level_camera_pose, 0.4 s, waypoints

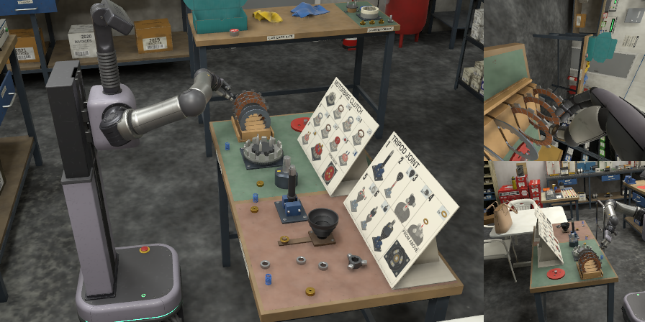R -68 954 2078, 69 72 12, -16 0 99, 14, tips 13 26 104, 20 53 105, 5 53 105, -9 34 55. Base. Camera 1123, -1 52 86, 100 2 0
R483738769569572512484500599014t500500500i500500500m500500500r500500500 B500500500

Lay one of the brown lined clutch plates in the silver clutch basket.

R483739773569571512483500599015r500500501
